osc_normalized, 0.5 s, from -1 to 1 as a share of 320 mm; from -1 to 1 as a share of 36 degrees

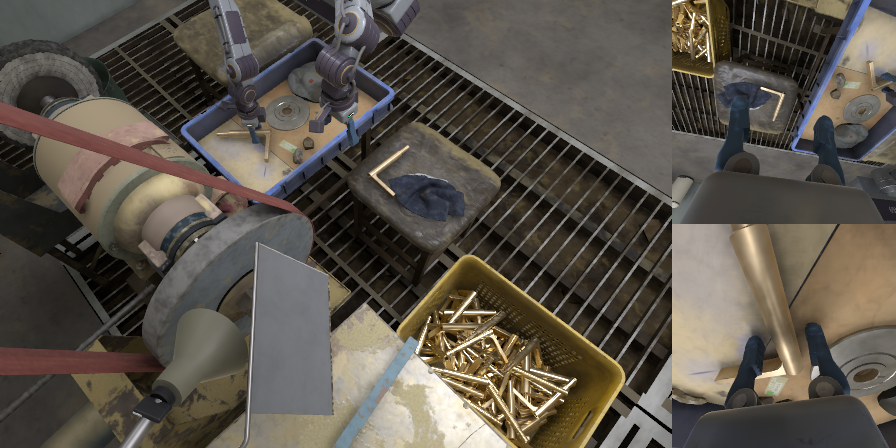R 384 -26 518, 0 0 -100, -70 -71 0, 46. L 362 351 819, 0 0 -100, 0 -100 0, 72. Base. Camera 773 810 1545, -29 -36 -89, -72 70 -5

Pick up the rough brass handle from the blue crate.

[0.001, 0.000, -0.001, 0.000, 0.000, 0.000, 0.83, 0.000, 0.000, 0.000, 0.000, 0.000, 0.000, -1.00, 0.000, 0.000, 0.000]
